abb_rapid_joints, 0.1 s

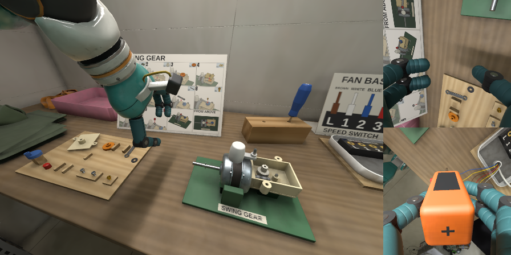R joints 89 100 -58 125 -67 96 -83, 335 -332 327, -1 0 -100, 67 -74 0, 36, tips 0 -26 145, 12 26 146, -12 26 146. L joints 71 56 -68 128 -134 78 -97, 444 102 133, 48 -16 -86, -87 7 -49, 51, tips 0 41 140, 12 -28 131, -12 -27 131. Torso joints 473. Base. Head 5 32. Camera 197 8 287, 84 8 -53, 9 -100 0
T_ROB_R: MoveAbsJ [89.4,100.2,-57.7,124.6,-66.7,96.3,-83.5], vmax, fine, tool0;
T_ROB_R: g_MoveTo 35.5;
T_ROB_R: Set_thumb [0.0,-26.3,144.9];
T_ROB_R: Set_index [11.5,26.5,146.4];
T_ROB_R: Set_middle [-11.5,26.1,146.3];
T_ROB_L: MoveAbsJ [70.8,55.9,-68.2,128.4,-134.1,77.9,-96.8], vmax, fine, tool0;
T_ROB_L: g_MoveTo 51.1;
T_ROB_L: Set_thumb [0.0,40.6,140.2];
T_ROB_L: Set_index [11.5,-27.9,131.4];
T_ROB_L: Set_middle [-11.5,-27.3,131.2];
Set_torso [473.4];
Set_base [0.0,0.0,0.0];
Set_head [5.4,32.1];

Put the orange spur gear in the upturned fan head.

T_ROB_R: MoveAbsJ [89.5,100.1,-57.7,124.5,-66.6,96.5,-83.4], vmax, fine, tool0;
T_ROB_R: g_MoveTo 20.6;
T_ROB_R: Set_thumb [0.0,3.6,132.0];
T_ROB_R: Set_index [11.5,1.6,137.4];
T_ROB_R: Set_middle [-11.5,1.3,136.5];
T_ROB_L: MoveAbsJ [68.7,61.7,-68.2,126.9,-132.6,75.6,-99.3], vmax, fine, tool0;
T_ROB_L: g_MoveTo 34.9;
T_ROB_L: Set_thumb [0.0,29.6,129.2];
T_ROB_L: Set_index [11.5,-21.5,131.2];
T_ROB_L: Set_middle [-11.5,-21.3,130.2];
Set_head [5.3,32.0];
